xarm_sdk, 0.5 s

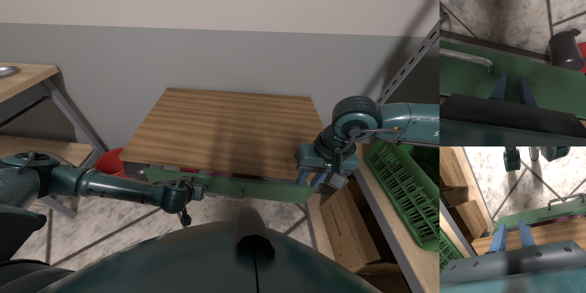R 368 -185 907, -1 0 -100, 0 100 0, 26. L 407 156 730, 62 0 -79, -1 100 0, 26. Base. Camera 108 12 1293, 67 10 -73, 15 -99 0
right.set_servo_cartesian([368.1, -184.9, 907.5, -180.0, -0.7, -179.9])
right.set_gripper_position(204)
left.set_servo_cartesian([407.2, 155.7, 729.9, -180.0, 38.0, -179.5])
left.set_gripper_position(200)
base.move(0.0, 0.0, 0.0)

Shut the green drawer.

right.set_servo_cartesian([368.2, -184.9, 907.4, -180.0, -0.7, -179.8])
left.set_servo_cartesian([427.8, 155.2, 730.5, -179.7, 39.0, -179.4])
left.set_gripper_position(198)
base.move(-0.1, 0.0, 0.0)
